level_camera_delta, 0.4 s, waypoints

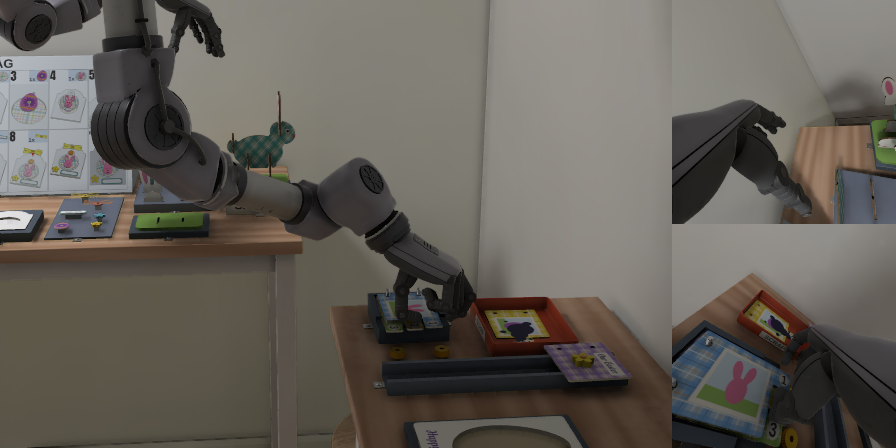R 138 580 1341, 4 100 -7, 100 -4 -6, 19, tips 15 22 109, 23 69 110, 5 44 73, -11 40 65, -27 38 59. L -286 327 2130, 0 100 0, -73 0 -68, 96, tips 15 12 123, 26 -105 124, 5 -106 125, -16 -106 122, -40 -102 103. Base. Camera 609, 0 31 95, 100 0 0

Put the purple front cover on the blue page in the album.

R500488500t500501500i500500500m500500501r500500501l500500500 B500500500
